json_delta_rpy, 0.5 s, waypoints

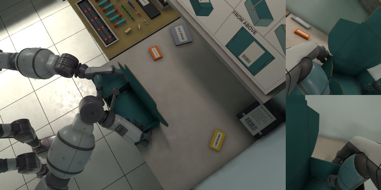R 761 -231 36, 46 -1 -89, 27 -95 15, 4, tips 23 47 151, 30 71 154, 6 71 153. L 710 -35 41, 25 -90 -36, -96 -26 -1, 119, tips 22 25 145, 30 -141 147, 6 -142 148. Base. Camera 753 -397 934, 6 33 -94, 94 -34 -6

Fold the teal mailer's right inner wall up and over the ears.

{"right": {"position": {"x": 2.4, "y": -1.5, "z": -0.6}, "rotation": {"roll": 7.1, "pitch": 1.4, "yaw": 0.4}, "grip": 0.00, "thumb": {"thumb_x": -1.2, "thumb_y": -0.6, "thumb_z": 0.1}, "index": {"index_x": 0.3, "index_y": -2.0, "index_z": -0.8}, "middle": {"middle_x": 0.4, "middle_y": 0.6, "middle_z": -0.1}}, "left": {"position": {"x": 1.1, "y": -0.2, "z": -1.4}, "rotation": {"roll": 0.0, "pitch": 0.1, "yaw": -0.2}, "thumb": {"thumb_x": -0.6, "thumb_y": 0.1, "thumb_z": -0.6}, "index": {"index_x": -0.1, "index_y": -0.4, "index_z": -0.6}, "middle": {"middle_x": -0.2, "middle_y": -0.3, "middle_z": 0.2}}, "base": {"forward": -0.2, "left": 0.5, "turn_left": 0.0}}
